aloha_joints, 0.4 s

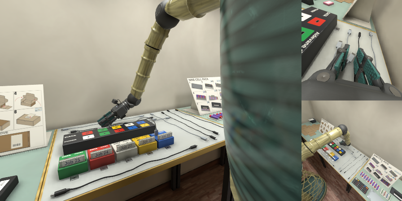R joints 101 22 8 76 -109 51 -149, 870 -222 814, 31 80 -52, 93 -36 0, 24. Torso joints 748. Base. Camera 153 178 1096, 65 -74 -20, -75 -66 -2
[1.756, 0.375, 0.137, 1.326, -1.910, 0.890, -2.596, 0.22, 0.748, 0.000, 0.000, 0.000]

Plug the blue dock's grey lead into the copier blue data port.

[1.655, 0.454, 0.229, 1.253, -1.884, 1.065, -2.664, 0.22, 0.748, 0.000, 0.000, 0.000]
